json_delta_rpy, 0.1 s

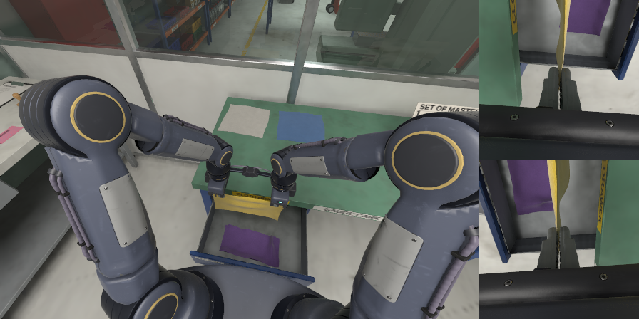R 391 -51 969, 0 0 -100, 100 -1 0, 2. L 393 138 968, 0 1 -100, -100 2 0, 2. Base. Head 10 50. Camera 49 14 1586, 63 11 -77, 17 -98 0

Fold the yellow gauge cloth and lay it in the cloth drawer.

{"right": {"position": {"x": -11.8, "y": -3.3, "z": -6.6}, "grip": 0.00}, "left": {"position": {"x": -11.8, "y": -3.5, "z": -6.4}, "grip": 0.00}}
